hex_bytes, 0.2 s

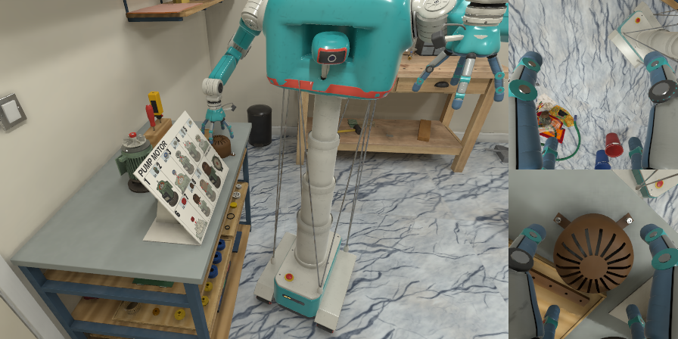R -184 612 1186, -1 100 -1, -28 -1 -96, 124, tips 0 -69 123, 69 0 123, 0 68 124, -69 0 123. L 409 224 597, 0 100 0, -89 0 46, 126, tips 0 73 123, 73 0 123, 0 -73 123, -73 0 123. Base. Camera 1528, -2 56 83, 100 3 0

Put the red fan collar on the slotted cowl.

78982D66C7FD7FC7A333180087580178D800800800794800874800800800800800800800800000800800800800800800800800800800800800800800800
